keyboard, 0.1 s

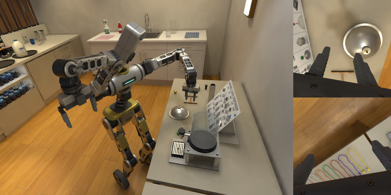R -293 426 539, 0 100 0, 63 0 77, 110. L 266 738 1062, 2 100 4, -88 0 47, 46. Base. Camera 941, -4 55 83, 100 8 0

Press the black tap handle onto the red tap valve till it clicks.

L> d7 f3 w14 k2 q7
